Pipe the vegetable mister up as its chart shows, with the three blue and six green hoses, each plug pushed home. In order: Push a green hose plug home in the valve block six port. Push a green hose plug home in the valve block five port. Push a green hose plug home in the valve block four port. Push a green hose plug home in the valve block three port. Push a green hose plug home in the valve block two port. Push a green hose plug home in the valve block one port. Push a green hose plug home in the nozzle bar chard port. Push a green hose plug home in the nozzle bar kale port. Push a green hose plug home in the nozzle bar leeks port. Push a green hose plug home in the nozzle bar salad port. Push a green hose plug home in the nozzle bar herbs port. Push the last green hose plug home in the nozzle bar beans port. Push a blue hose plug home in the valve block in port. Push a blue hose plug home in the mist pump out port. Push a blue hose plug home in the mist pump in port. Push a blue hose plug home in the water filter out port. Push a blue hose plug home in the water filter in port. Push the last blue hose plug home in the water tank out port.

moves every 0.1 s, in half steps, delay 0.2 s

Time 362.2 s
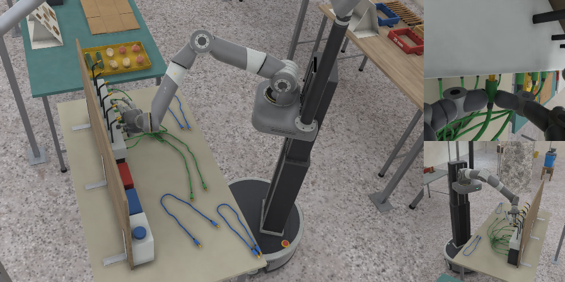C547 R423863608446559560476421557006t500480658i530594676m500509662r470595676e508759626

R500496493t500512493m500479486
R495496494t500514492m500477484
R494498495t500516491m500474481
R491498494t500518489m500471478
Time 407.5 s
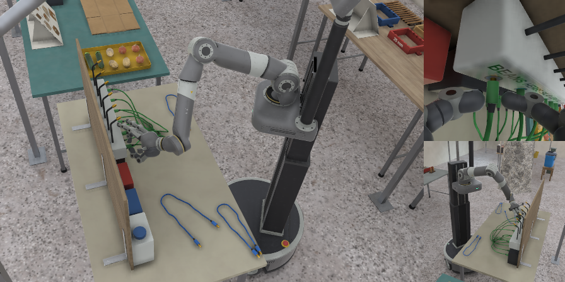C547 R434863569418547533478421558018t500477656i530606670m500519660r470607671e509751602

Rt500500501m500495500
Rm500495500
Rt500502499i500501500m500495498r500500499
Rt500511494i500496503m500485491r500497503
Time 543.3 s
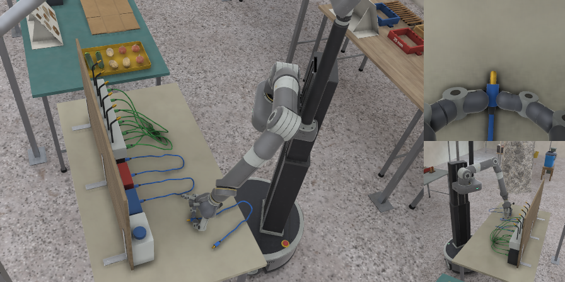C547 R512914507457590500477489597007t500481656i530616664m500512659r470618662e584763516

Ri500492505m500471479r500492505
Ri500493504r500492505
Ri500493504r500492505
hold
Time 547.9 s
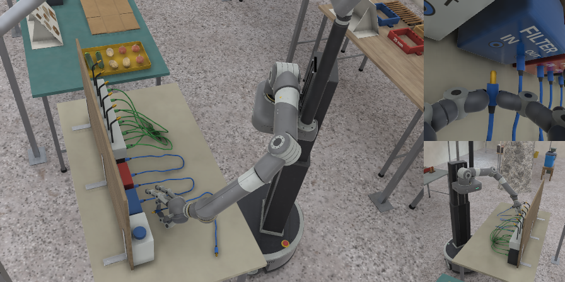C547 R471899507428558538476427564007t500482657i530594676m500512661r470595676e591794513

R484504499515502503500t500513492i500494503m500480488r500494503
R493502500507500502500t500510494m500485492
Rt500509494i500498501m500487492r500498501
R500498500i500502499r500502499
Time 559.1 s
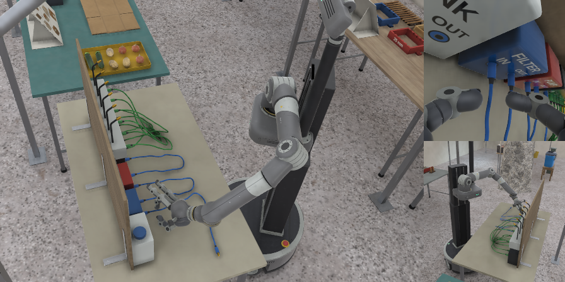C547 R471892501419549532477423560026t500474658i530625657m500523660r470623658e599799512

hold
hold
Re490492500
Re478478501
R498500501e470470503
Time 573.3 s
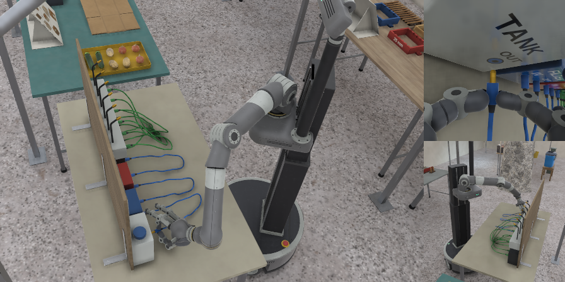C547 R474900484423551538477423559007t500482657i530594677m500512661r470594677e537805536

R498502501i500499500r500499500
R491502504i500502499r500502499
R486502505
hold
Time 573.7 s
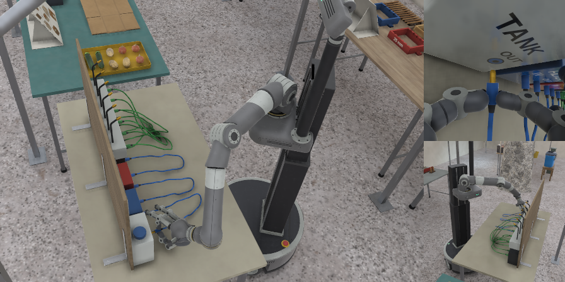C547 R473901484423551537477423559007t500481657i530591678m500512660r470591678e536805536

Rt500509495i500502499r500502499
R501500502
hold
R497500500
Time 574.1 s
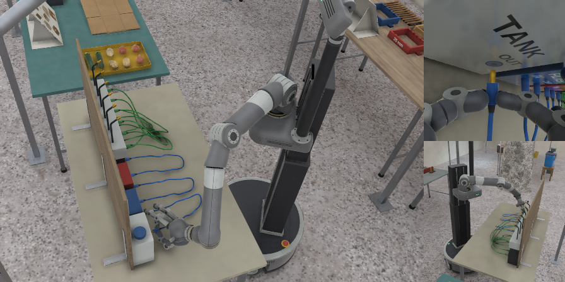C547 R472901484423551537477423559007t500481657i530593677m500512660r470593677e536805536

R493500498
R490500497
R490500497
R492498496
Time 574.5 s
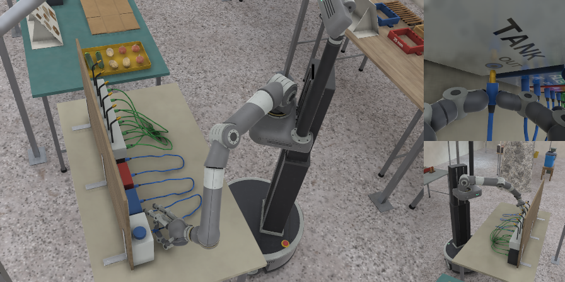C547 R471901484423551537477423559007t500481657i530594676m500512660r470594677e536806536

R495498496
R495498496
R496498495
R498496494t500511494i500501500m500484491r500501500
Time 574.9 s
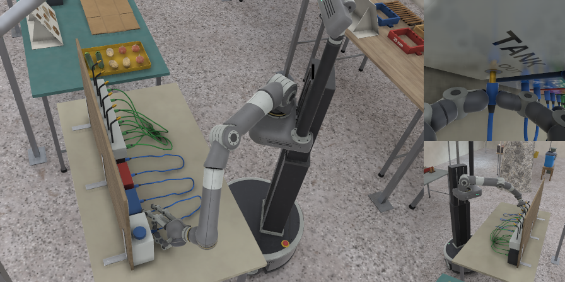C547 R469901483423551538477423559007t500481657i530594676m500512660r470594677e537807536

R498494494501500502500t500512492m500481488
R498494491t500514491m500478486
R498494491t500516490m500475483
R498494491t500517489m500472480
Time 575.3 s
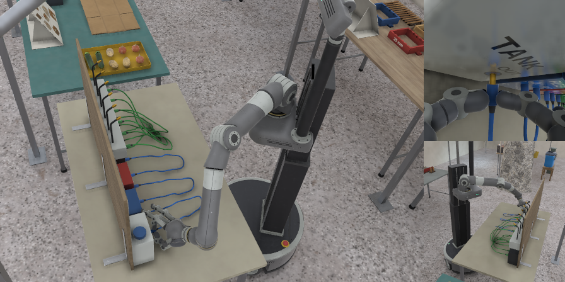C547 R469900483423551538478423560007t500482657i530595676m500512661r470595676e537807536

R496494491t500518488m500471479
R490494490
R487496490
R487496490
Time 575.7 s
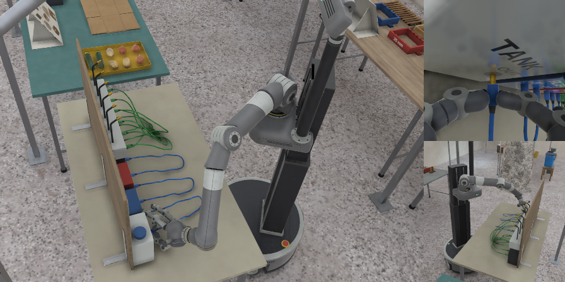C547 R469900483423551538479423560007t500482657i530595676m500512661r470595676e538808535

Rt500517489m500470477
R487494490
hold
hold
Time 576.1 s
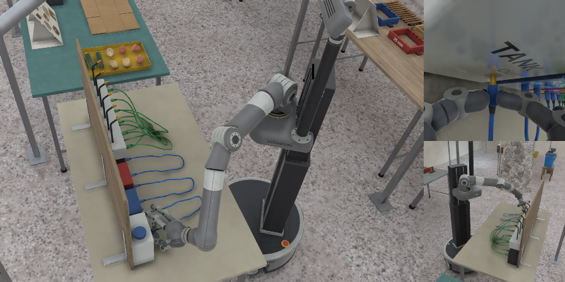C547 R469900482423551538479423561007t500482657i530596676m500512661r470595676e538809535

hold
hold
hold
hold
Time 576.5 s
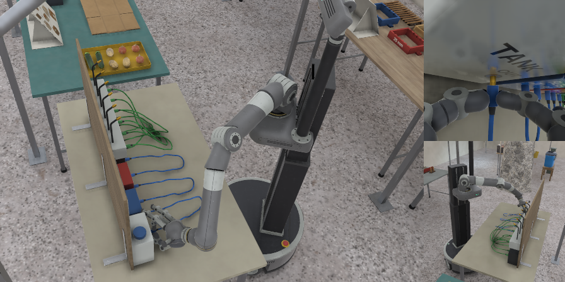C547 R469900482423551538480424561007t500482657i530596676m500512661r470595676e538809535

hold
R492496493
R496496495
R504496499
R512496503
R519496505
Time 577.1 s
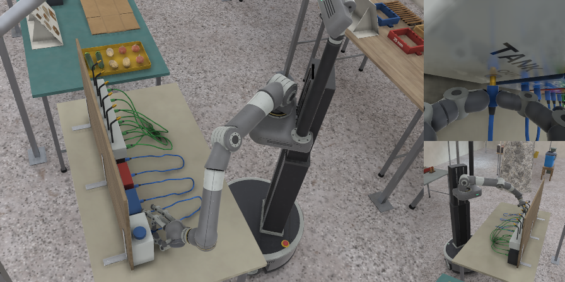C547 R469900482423551538480424561007t500482657i530596676m500512661r470595676e538808535

R522498506
R518502507t500515491i500497501m500474481r500498501
R512502506t500511493i500494502m500479486r500495502
R507502502502500499500t500508495m500484490
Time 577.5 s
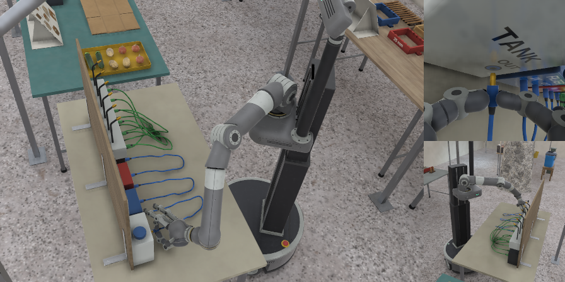C547 R473900483422551537478423559007t500482657i530595676m500512661r470595676e537805535

Ri500498501m500486490r500498501
Ri500502499r500501499
hold
R498498501i500503499m500486491r500503499
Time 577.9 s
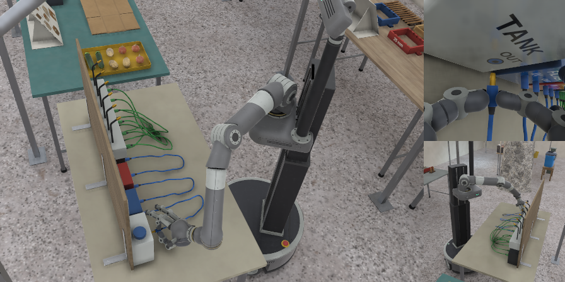C547 R474900483422551538478422559007t500482658i530590678m500512661r470591678e538805535

R491500502
R486500501
R488500501
hold
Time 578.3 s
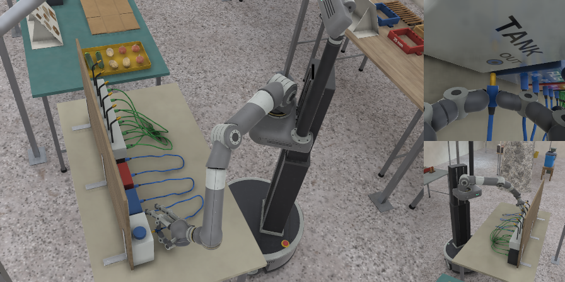C547 R473900484423551538478422559007t500482658i530594677m500512661r470594677e537805535

hold
hold
R496500498
R490500497
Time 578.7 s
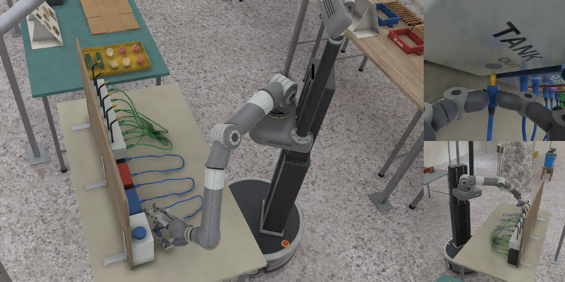C547 R472900484423551538478422559007t500482658i530594677m500512661r470594677e537806536

R490500497
R492498496
R493498498
R492498496t500510494i500501500m500483489r500501499
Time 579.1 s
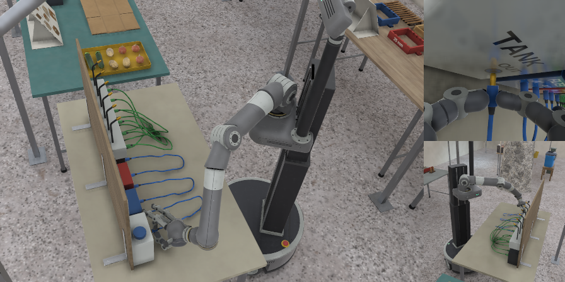C547 R470900483423551538478422559007t500482658i530594677m500512661r470594677e537807535

R494496495t500512493m500480487
R494496495t500513491m500477484
R494494492t500515490m500475482
R494492492t500517489m500472480
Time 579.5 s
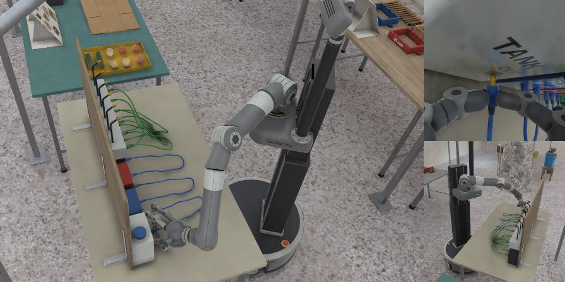C547 R470900483423551538479423560007t500482658i530595676m500512661r470595676e538808535

R496490491t500518488m500471478
R496490491t500520487m500469477
R493492490
R489492489
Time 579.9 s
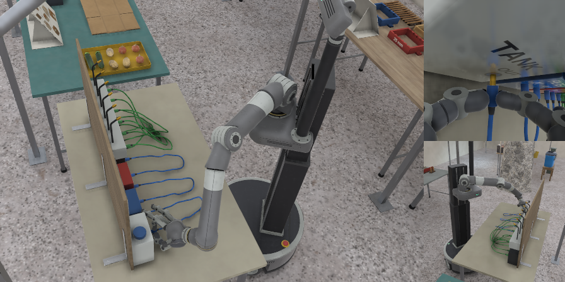C547 R470900482423551538479423561007t500482658i530595677m500512661r470595676e538808535

R486492488
R484492489
R484492489
hold
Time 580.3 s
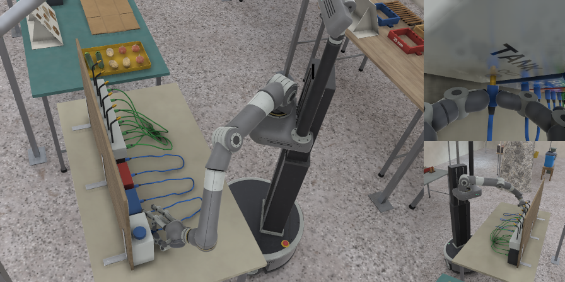C547 R469900482423551539480424562007t500482658i530595677m500512661r470595676e539809534

hold
R488492491
R492492493
R502492496
R510492500
R517494502e494490505
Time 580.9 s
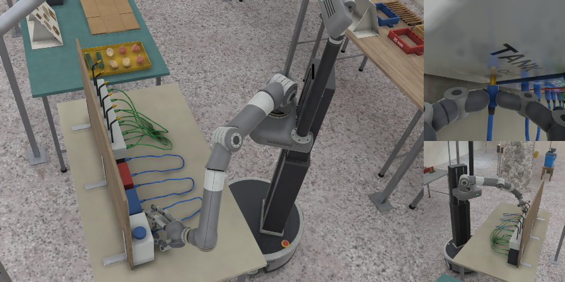C547 R469900482423551538480424562006t500482658i530595677m500512661r470595676e539808535

R520500507
R517504509
R513504507t500517489i500499500m500472480r500498501
Rt500514492i500497501m500477485r500494503
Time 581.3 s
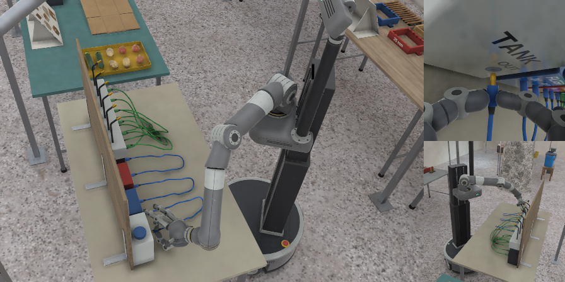C547 R472900483423551537478423560006t500482658i530595677m500512661r470595676e537806536

R502500503502500499500t500510494i500496501m500482489
Rt500510495m500484490r500498501
R500500500t500510494i500500499r500502499
hold
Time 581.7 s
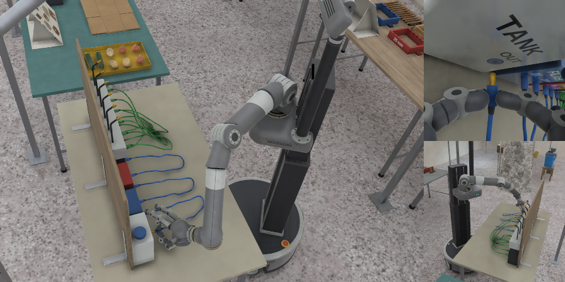C547 R474900484423551538477422559006t500482658i530592677m500511661r470591678e537805536

hold
R508498504i500502500r500502499
R516498508
R529498511
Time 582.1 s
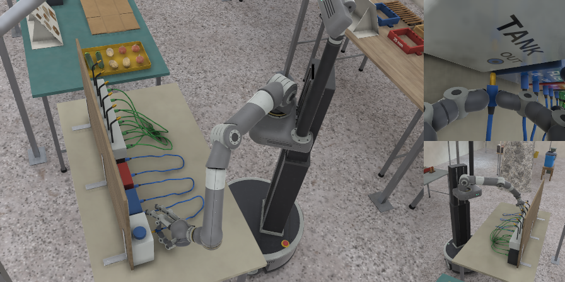C547 R474900483423551538477422558006t500482658i530592677m500511661r470592677e537805535

R539500515497500500500
R545498513492498496500
R544496509488496491500
R545494503482494486500t500511494i500501499m500482489r500501499
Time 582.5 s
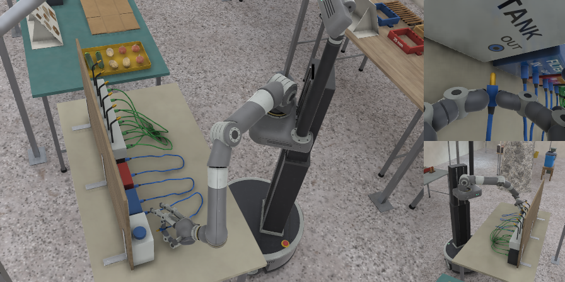C547 R480900486423551537477423559006t500482658i530594677m500511661r470594677e536801536

R547494499477492483500m500483490
R546496498474492479500t500512493m500481488e451472558
R545498496476490478500t500514491m500478485e452478562
R544498494476488475500t500516490m500475483
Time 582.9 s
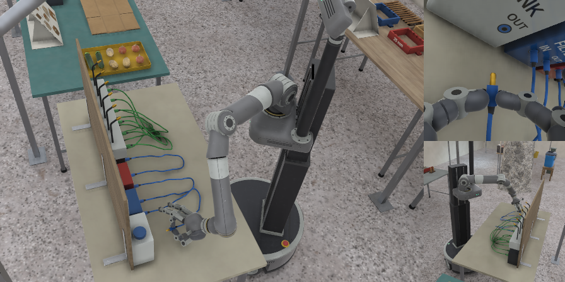C547 R490900486426562525467434567006t500482659i530594676m500511661r470594676e530792543

R545498496476488475500t500518488m500473480
R546500498478490474500t500519487m500470477
R545504496479488473500t500520486m500469476
R545506496479486473500
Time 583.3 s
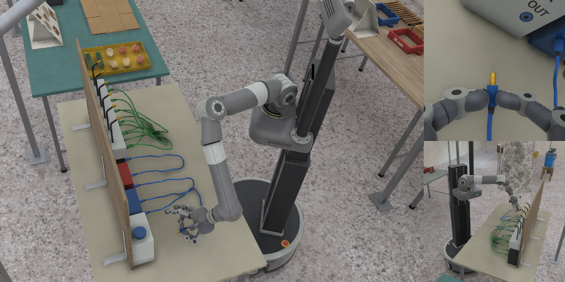C547 R501899485436577507452454574006t500482659i530595676m500512661r470595676e520788556

R545506496479486473500
R538512496483488475500
R529520495487490480500
R518528497490494487500
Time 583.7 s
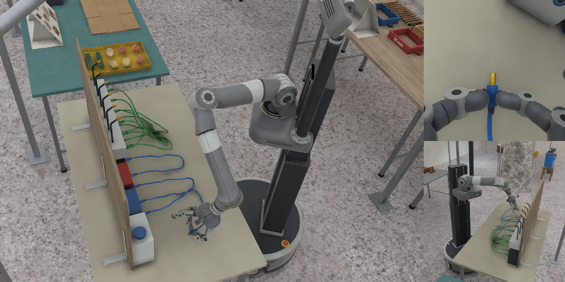C547 R511900483453587488438476574006t500482659i530595676m500511661r470595676e512790570

R507534500t500519487i500499501m500471478r500499501
R501538502t500517489m500473481e497536502
R500536500t500514491i500495502m500478486r500495502e496532498
R500526500t500511494m500483490
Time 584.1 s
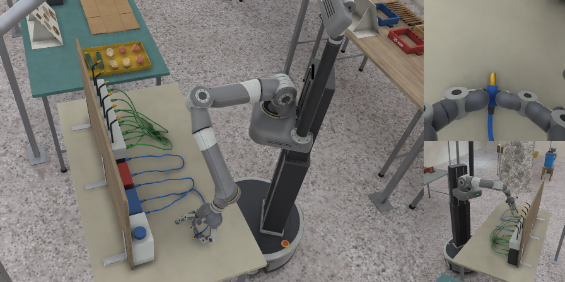C547 R516906483462590480432487573006t500482659i530595676m500511661r470595676e509796576

R500516500t500508495i500498501m500488493r500498501
R500510500499500498500t500503499i500502499m500496498r500499501
Rt500499500i500503499m500501500r500499501
Rt500497500m500502500
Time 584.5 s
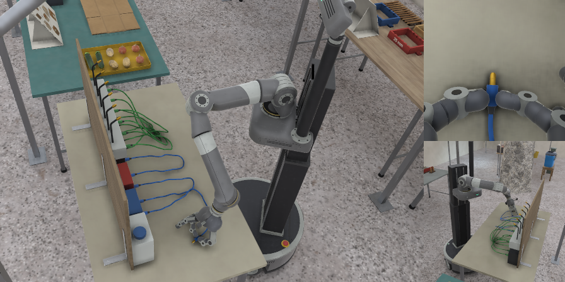C547 R516912482462590481432487572006t500482659i530590678m500511662r470594676e509801575

Rt500496500m500504500r500498501
Rt500495500m500504499
Rt500490500i500515492m500511499r500514492
Rt500492500i500520489m500509499r500515492
